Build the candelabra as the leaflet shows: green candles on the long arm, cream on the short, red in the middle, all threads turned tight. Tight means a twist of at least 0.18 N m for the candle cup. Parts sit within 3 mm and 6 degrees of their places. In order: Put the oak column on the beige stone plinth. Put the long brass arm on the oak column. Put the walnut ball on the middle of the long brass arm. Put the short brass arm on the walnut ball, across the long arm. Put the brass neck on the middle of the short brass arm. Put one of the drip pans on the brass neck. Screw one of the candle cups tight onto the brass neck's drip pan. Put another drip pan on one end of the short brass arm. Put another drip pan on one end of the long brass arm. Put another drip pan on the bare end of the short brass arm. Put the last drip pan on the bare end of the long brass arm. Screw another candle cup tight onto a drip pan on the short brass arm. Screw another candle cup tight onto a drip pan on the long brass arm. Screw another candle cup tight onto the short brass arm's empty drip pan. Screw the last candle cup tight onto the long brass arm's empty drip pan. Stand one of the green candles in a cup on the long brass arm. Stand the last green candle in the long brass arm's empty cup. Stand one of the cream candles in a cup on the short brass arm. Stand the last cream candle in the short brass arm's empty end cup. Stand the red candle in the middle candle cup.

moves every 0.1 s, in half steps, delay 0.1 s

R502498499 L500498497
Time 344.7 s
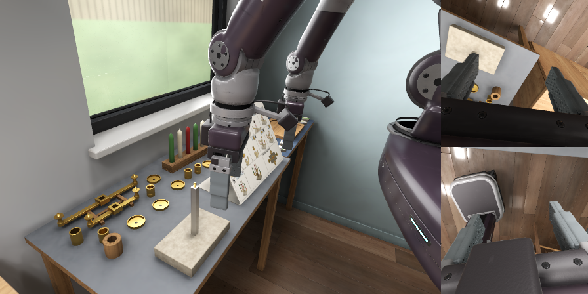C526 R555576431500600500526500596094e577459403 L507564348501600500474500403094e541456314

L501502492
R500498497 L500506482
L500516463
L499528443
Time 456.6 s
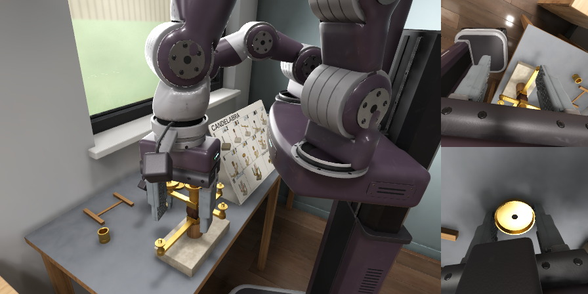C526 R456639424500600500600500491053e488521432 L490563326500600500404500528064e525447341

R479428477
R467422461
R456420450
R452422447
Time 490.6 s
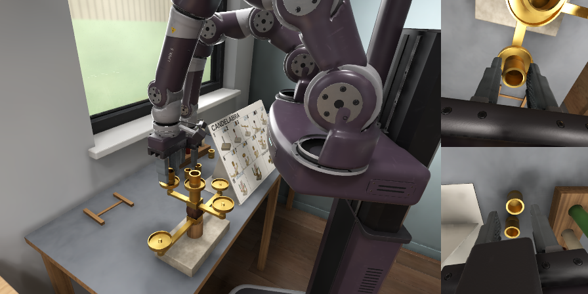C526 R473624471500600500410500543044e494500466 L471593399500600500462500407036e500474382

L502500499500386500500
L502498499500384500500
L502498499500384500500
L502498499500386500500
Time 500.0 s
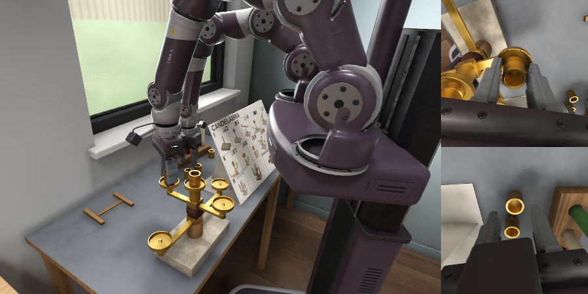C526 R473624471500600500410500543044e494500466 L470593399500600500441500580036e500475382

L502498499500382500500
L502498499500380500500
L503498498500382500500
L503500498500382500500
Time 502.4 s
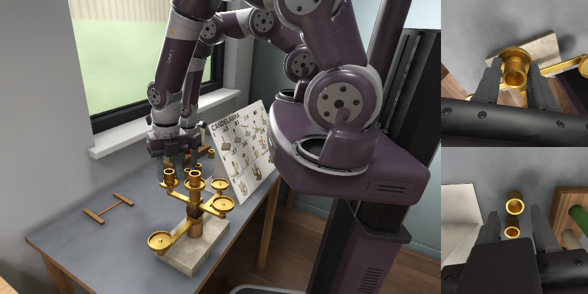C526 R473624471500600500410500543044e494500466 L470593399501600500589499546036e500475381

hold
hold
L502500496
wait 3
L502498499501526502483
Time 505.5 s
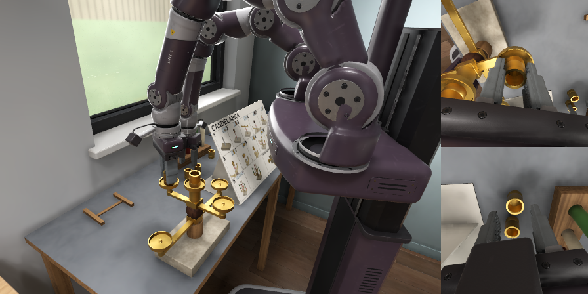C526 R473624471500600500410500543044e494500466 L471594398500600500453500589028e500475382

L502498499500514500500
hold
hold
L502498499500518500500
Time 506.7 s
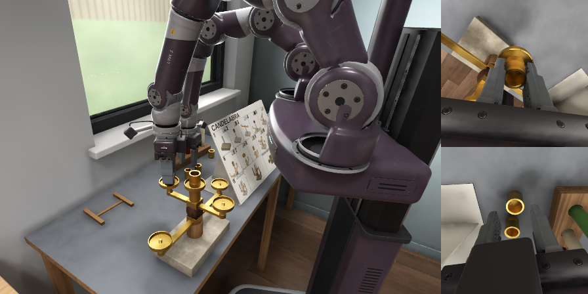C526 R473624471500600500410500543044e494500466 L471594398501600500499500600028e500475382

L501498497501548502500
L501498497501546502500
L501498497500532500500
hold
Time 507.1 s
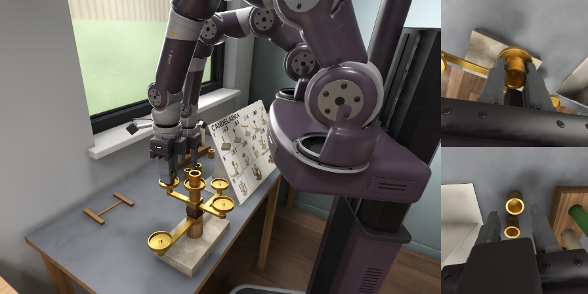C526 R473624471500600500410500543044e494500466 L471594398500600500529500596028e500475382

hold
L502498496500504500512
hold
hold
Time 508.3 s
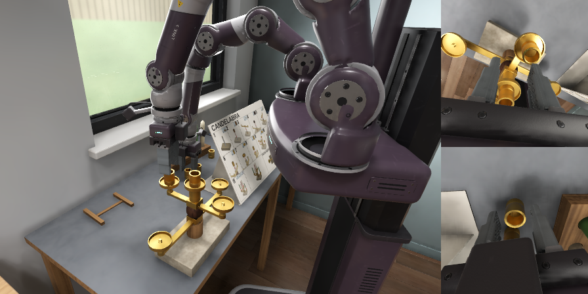C526 R473634471501600500410501543044e493509467 L473579390500600501517499599040e506464375

R502512499 L524438416499454498500
R502504499501500502460 L524438416497454499500
R500498500501500502460 L526438415496454498500
R502498499501500502467 L526436415499454498500
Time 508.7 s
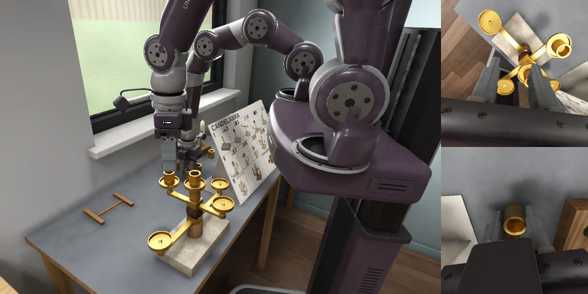C526 R473637471500600500410500543028e492512467 L477566373499600501484499599040e516454363

L526436415499454498500
R501492497 L526438415497454499500
R500470496500498500500 L523440414496452498500
R497448488500492500500 L525444413496450498500
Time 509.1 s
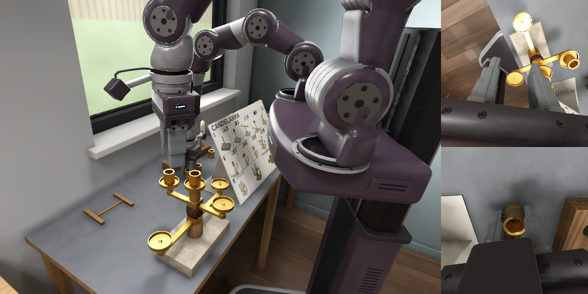C526 R473636471500600500410500543028e492512467 L482553355499600501453498588040e529446354

R489442458500474500500 L526456412496442498500
R479448426499456498500 L528470411497434499500
R473456409499446498500 L526484412499428498500
R472460403499442498500 L523494418499428498500
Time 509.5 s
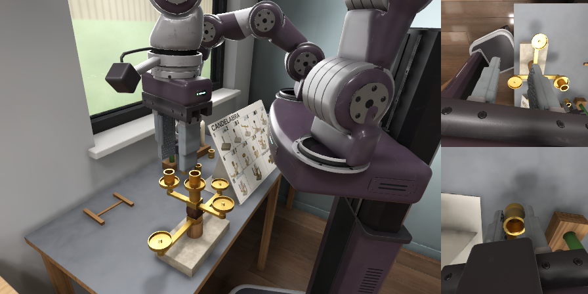C526 R470625461500600500402500522028e492502460 L487545338499600501420499560040e538443350

R472460403498440501500 L517498439497444499500
R472462403498440501500 L513498460497464499500
R472460403497440499500 L509498480497482499500
R472460403497440499500
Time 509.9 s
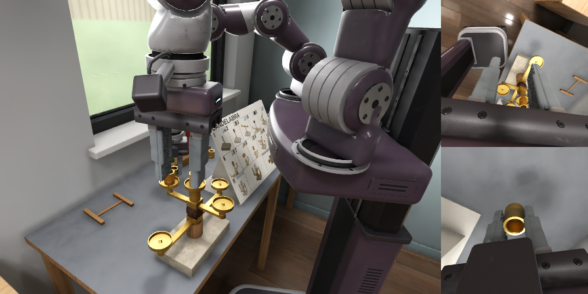C526 R464617440500600500402500479028e492496444 L490545326500600501404499528040e539443347

R472460403498440501500
R470460404500440500500
R470460404500440500500
R470460404497440499500
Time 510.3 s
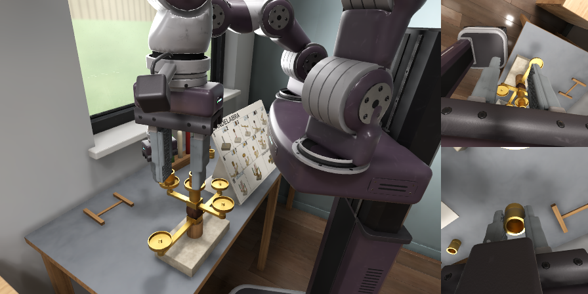C526 R458609420500600501421500439028e494493431 L490545326500600500404500527040e539443347

R472462403497440499500
R474462403498440501500
R483464405498440501500
R493466406498442501500
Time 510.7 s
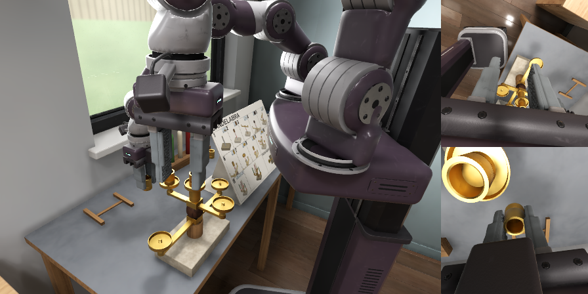C526 R452601399500600500454500411028e495493420 L490545326500600500404500527040e539443347

R508474409500442500500
R522480412500440500500
R537486415497440499500
R550490416497442499500
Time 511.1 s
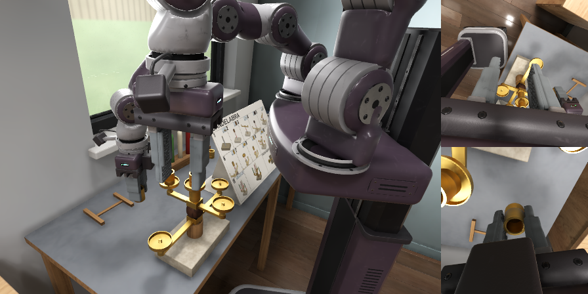C526 R455596380500600500496500400028e499494410 L490545326500600500404500527040e539443347

R563494418498442501500
R567498422498442501500
R564508431499448498500
R551514446499458498500
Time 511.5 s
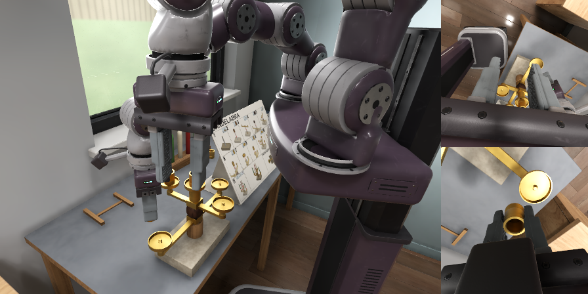C526 R467596363500600500537500407028e506493400 L490545326500600500404500527040e539443347

R530512468499476498500
hold
hold
hold
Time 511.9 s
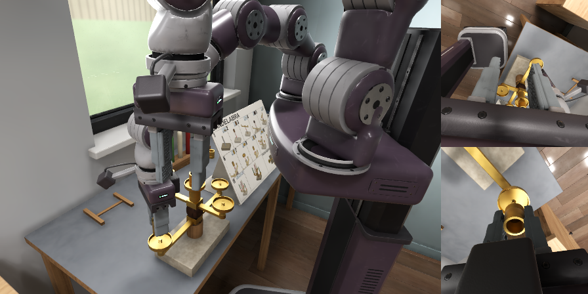C526 R472598357501600499551499414028e509496395 L490545326500600500404500527040e539443347

hold
hold
R504496502
L503496505
hold
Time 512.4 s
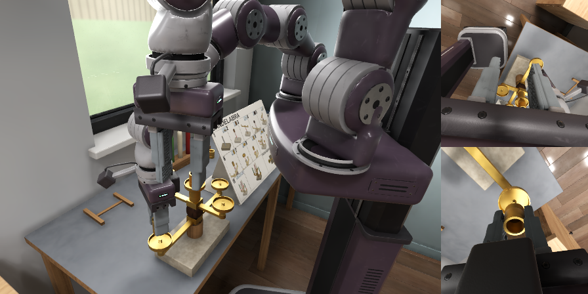C526 R473598357501600499551499414028e509495395 L490545326500600500404500527040e539443347

hold
hold
hold
R501514502501492502500
R502530503499486503500
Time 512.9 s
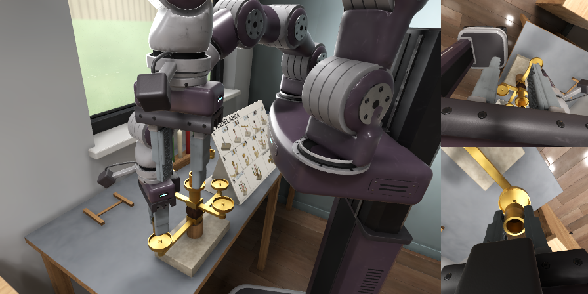C526 R473598357501600499551499414028e509495395 L490545326500600500404500527040e539443348

R504532502
R503520501
R503512501500500500500
R501506502500504500500
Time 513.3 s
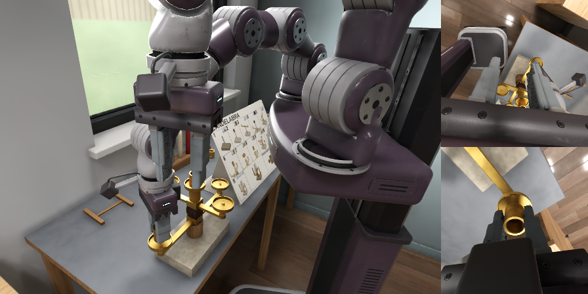C526 R473604357500600499556499417028e509499394 L490545326500600500404500527040e539443348

R501504502500526500500
R503500501500552500500
R504498502500582500500
R503498501500604500500
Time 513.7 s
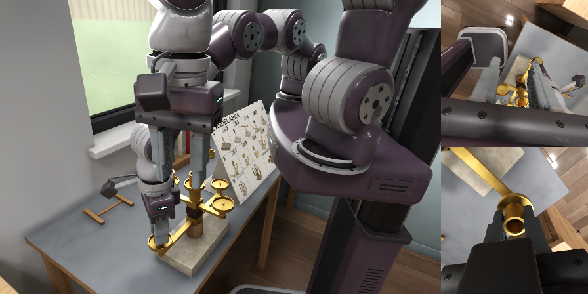C526 R472605357500600500540500408028e508501394 L490545326500600500404500528040e539443348

R503498501500614500500
R503498501500614500500
R503498501500614500500
R503498501498614501500
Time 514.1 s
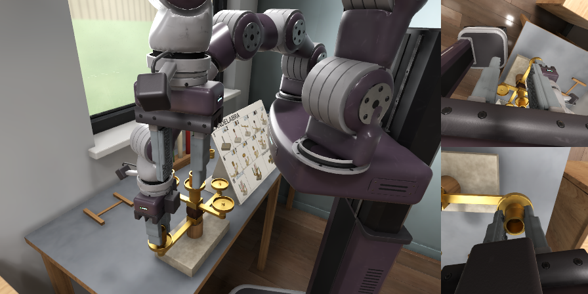C526 R472605357500600500463500407028e508501394 L490545326500600500404500527040e539443348

R503498501498616501500
R503498501500616500500
R503498501500616500500
R503498501498614501500
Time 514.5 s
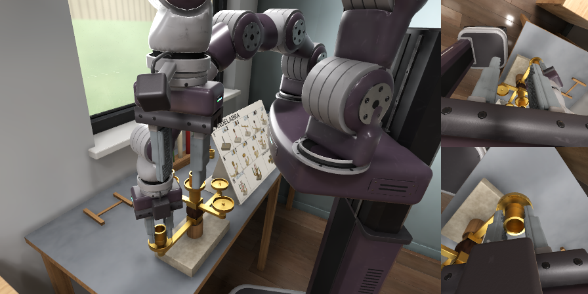C526 R473605357501600500406501466028e508501394 L490545326500600500404500527040e539443348

R503498501498614501500
R503498501500616500500
R503498501500616500500
R503498501498614501500
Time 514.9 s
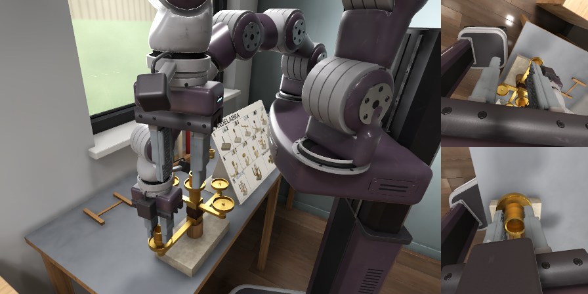C526 R473605357501600500412501548028e508501394 L490545326500600500404500527040e539443348

R503498501498614501500
R503498501500616500500
R501498502500616500500
R501496502498614501500
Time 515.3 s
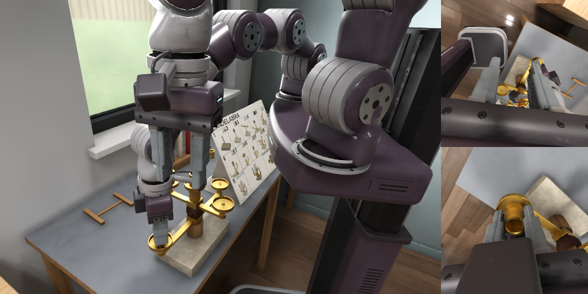C526 R473605357501600499477501597028e508501394 L490545326500600500404500527040e539443348

R501496502500614500500
R501498502500616500500
R501496502500616500500
R501496502500614500500
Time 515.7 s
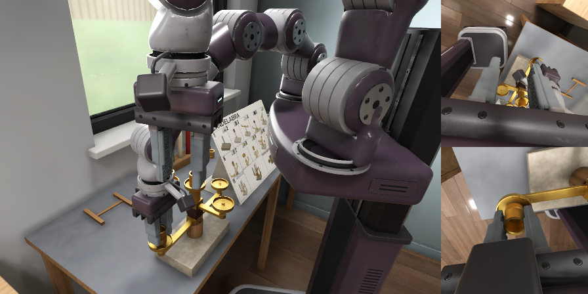C526 R473605357501600499557500582028e508501394 L490545326500600500404500527040e539443348

R501496502500614500500
R501496502500616500500
R501496502500616500500
R501496502500612500500
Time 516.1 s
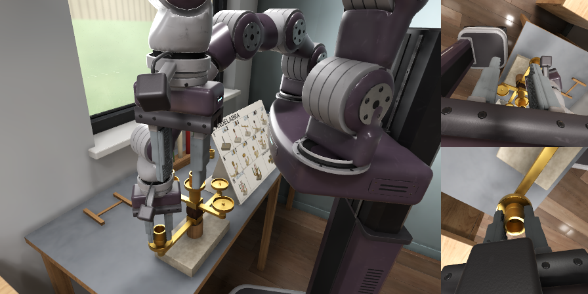C526 R473605357500600499599500512028e508501394 L490545326500600500404500527040e539443348

R501496502500594500500
R503496501500570500500
R503496501500538500500
R503496501500514500500
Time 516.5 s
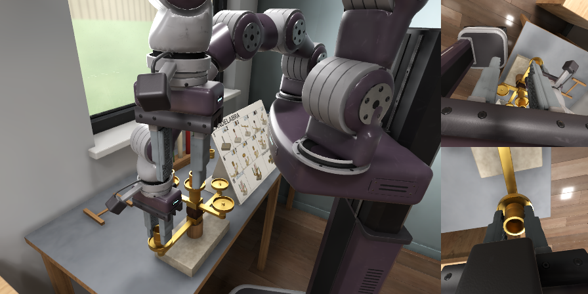C526 R473605357500600499585499447028e508501394 L490545326500600500404500527040e539443348

hold
hold
R504496502500474500510
R502496503500446500508
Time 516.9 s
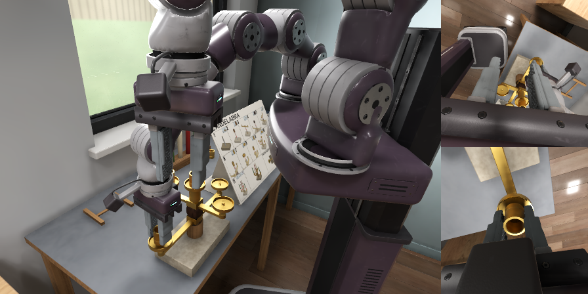C526 R473605357500600499581499441028e508501394 L490545326500600500404500528040e539443348

R502496503500416500500
R501498502500396500500
R503498501500388500500
R504498502500386500500
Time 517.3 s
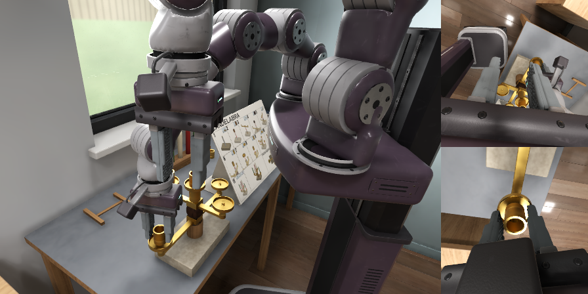C526 R473605357500600499600500493036e508501394 L490545326500600500404500527040e539443348

R502498503500386500500
R501498502500384500500
R501498502500384500500
R503498501500386500500
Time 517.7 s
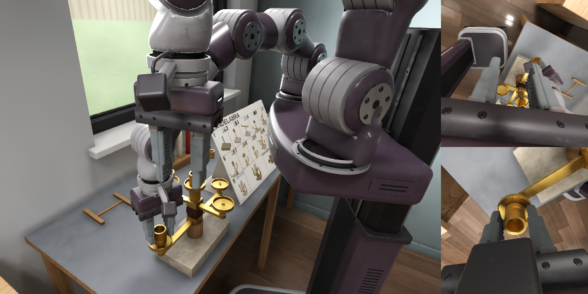C526 R473605357500600499572500570036e508501394 L490545326500600500404500527040e539443348

R503498501500386500500
R503498501500384500500
R502498503500384500500
R502498503500386500500
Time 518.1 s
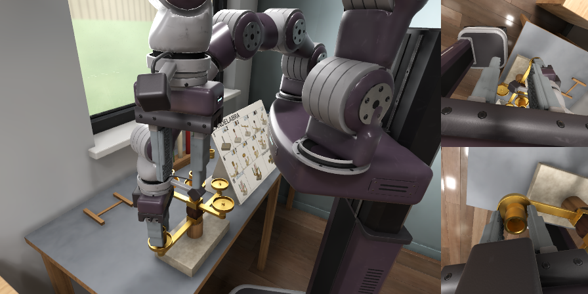C526 R473605357500600499495501600036e508501394 L490545326500600500404500527040e539443348

R501498502501386502500
R503498501501386502500
R503498501500384500500
R501498502500384500500
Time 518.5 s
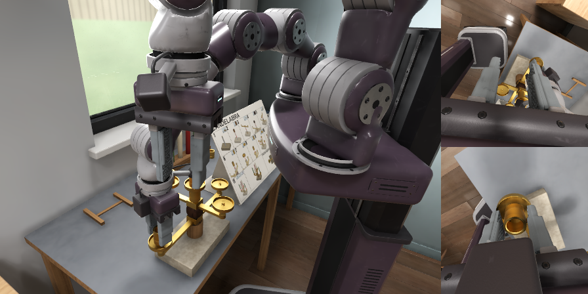C526 R473605357500600499423501563036e508501394 L490545326500600500404500527040e539443348

R502498503500386500500
R502498503500386500500
R503498501500384500500
R503498501501384502500
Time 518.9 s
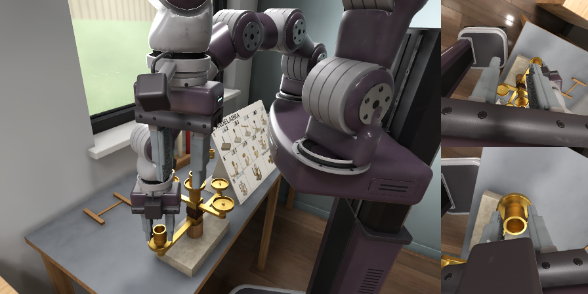C526 R473605357501600499401501485036e508501394 L490545326500600500404500527040e539443348

R503498501501386502500
R501498502500386500500
R501498502500384500500
R502498503498388501500
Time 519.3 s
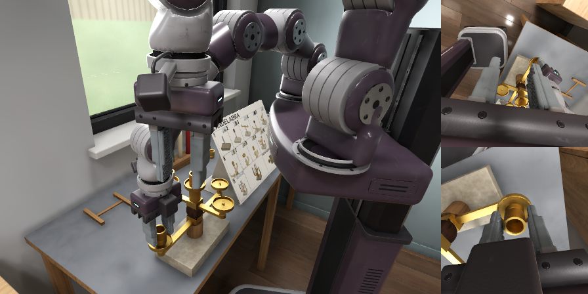C526 R473605357501600500446500416036e508501394 L490545326500600500404500527040e539443348

R504498502498406501500
R501498502500434500483
R501498502500488500500
R501498502500542500500
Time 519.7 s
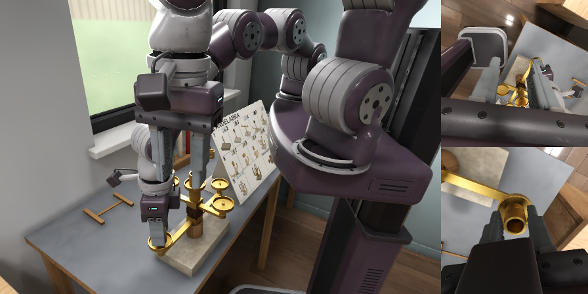C526 R473605357500600499511499401036e508501394 L490545326500600500404500527040e539443348

R503500501500584500500
R503500501500608500500
R503500501500618500500
R503500501500618500500
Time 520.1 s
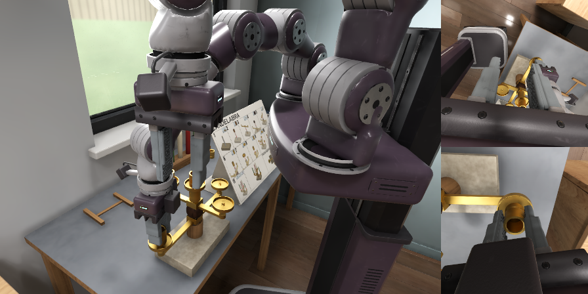C526 R473605357500600499461500408028e508501394 L490545326500600500404500527040e539443348

R503500501500618500500
R503498501500618500500
R503498501500618500500
R501500502498618501500
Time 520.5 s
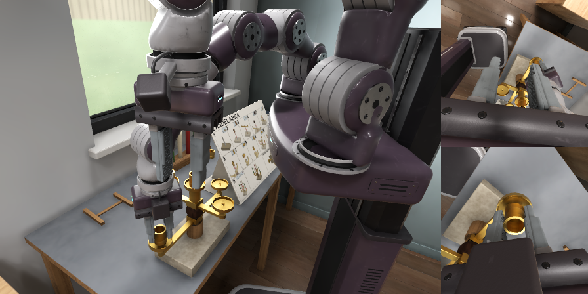C526 R473605357500600500405500470028e508501394 L490545326500600500404500528040e539443348

R501500502498620501500
R501500502500620500500
R501500502500618500500
R501500502498618501500
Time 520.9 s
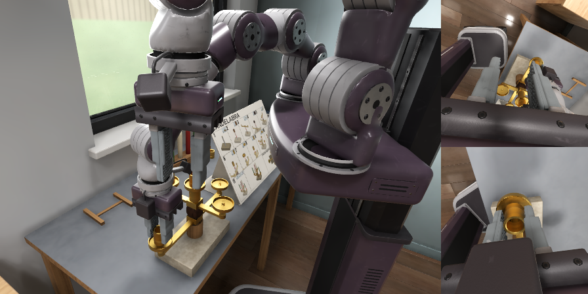C526 R473605357501600500416501554028e508501394 L490545326500600500404500527040e539443348

R501500502498618501500
R501500502500618500500
R501500502500620500500
R501500502498620501500
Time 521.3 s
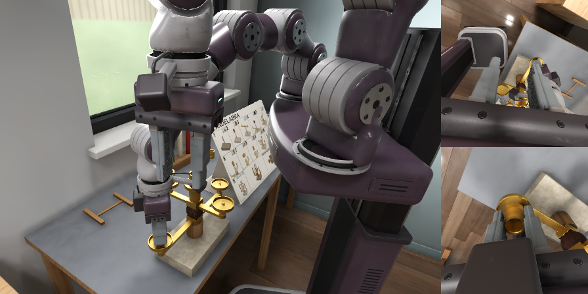C526 R473605357501600500486500599028e508501394 L490545326500600500404500527040e539443348

R501500502498618501500
R501500502500618500500
R501500502500618500500
R501500502498616501500
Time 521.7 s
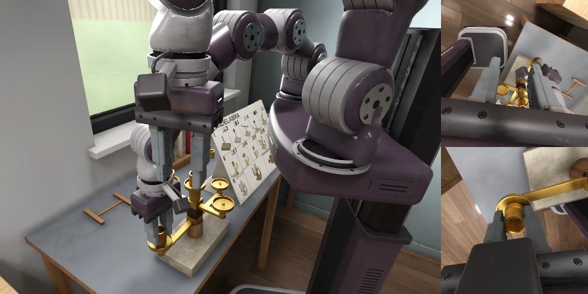C526 R473605357501600500567500575028e508501394 L490545326500600500404500527040e539443348

R501500502500598500500
R503500501500574500500
R503500501500540500500
hold
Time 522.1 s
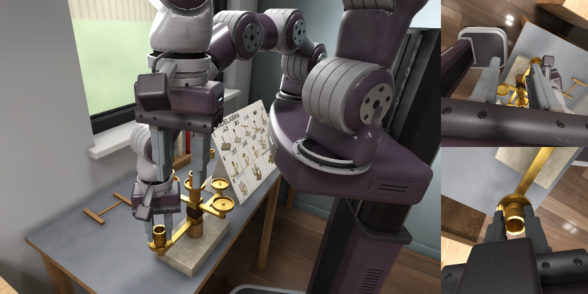C526 R473605357501600500599499513028e508501394 L490545326500600500404500527040e539443348

hold
hold
R501498502500474500510
R501498502500444500508
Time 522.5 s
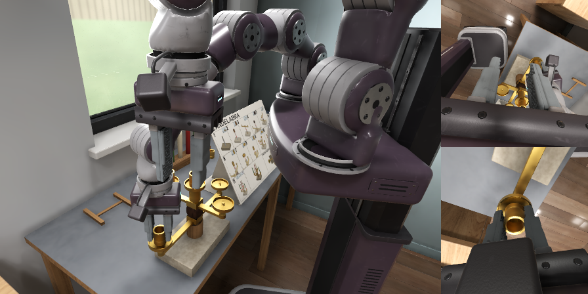C526 R473605357501600500600499507028e508501394 L490545326500600500404500528040e539443348

R501500502500414500500
R503498501500392500500
R504498502498382501500
R504498502498382501500
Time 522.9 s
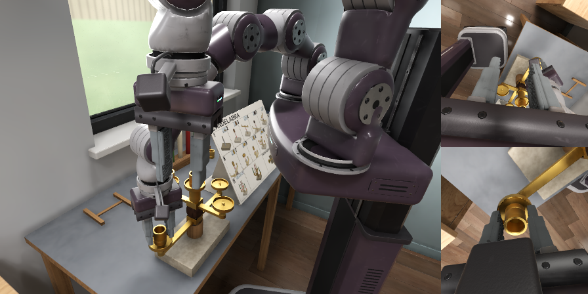C526 R473605357501600500580500560036e508501394 L490545326500600500404500527040e539443348

R501498502500382500500
R501498502500382500500
R501498502500380500500
R501498502501380502500
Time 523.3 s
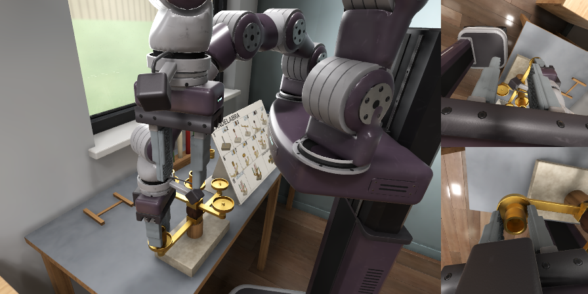C526 R473605357500600499506501600036e508501394 L490545326500600500404500527040e539443348

R503498501501382502500
R504498502500382500500
R504498502500382500500
R501498502500382500500
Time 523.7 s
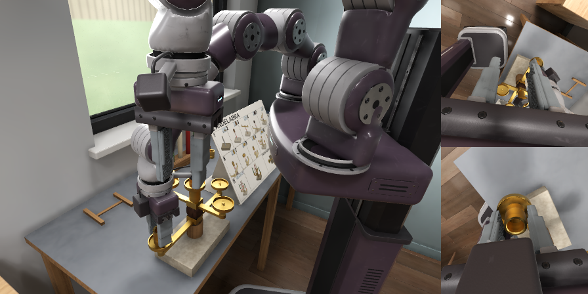C526 R473605357500600499428501569036e508501394 L490545326500600500404500527040e539443348

R501498502501380502500
R501498502501380502500
R503498501500382500500
R503498501500382500500
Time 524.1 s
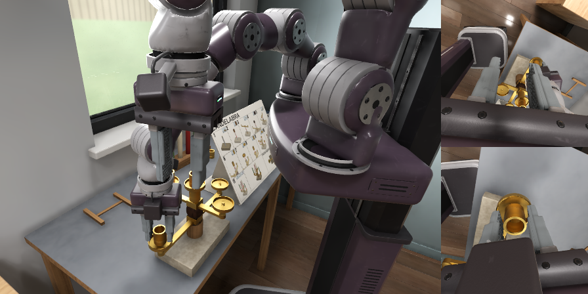C526 R473605357500600499401500489036e508501394 L490545326500600500404500527040e539443348

R502498503500382500500
R502498503500382500500
R501498502500382500500
R503498501499384503500
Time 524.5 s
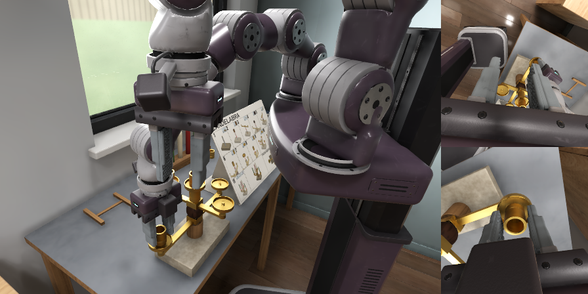C526 R473605357501600499444500417036e508501394 L490545326500600500404500527040e539443348

R503498501498402501500
R503498501500432500483
R501498502500486500500
R501498502500540500500
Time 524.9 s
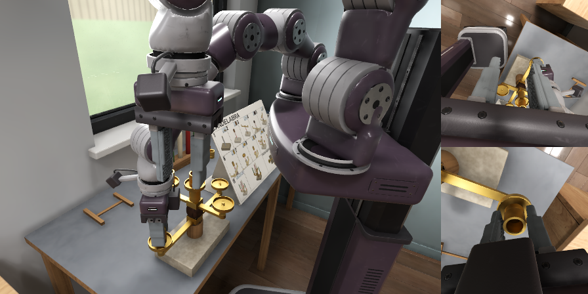C526 R473605357501600499510499400028e508501394 L490545326500600500404500527040e539443348

R501498502500584500500
R501498502500608500500
R501498502500616500500
R501498502500618500500
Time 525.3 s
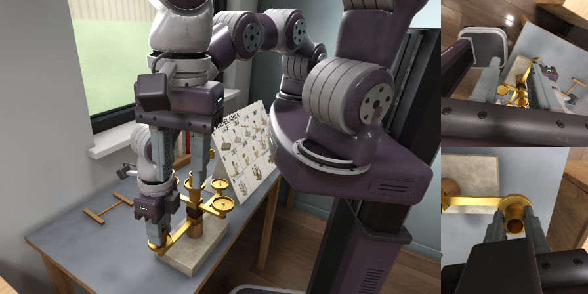C526 R473605357501600499461500408028e508501394 L490545326500600500404500527040e539443348

R501498502500618500500
R501498502500618500500
R503498501500620500500
R503498501500620500500
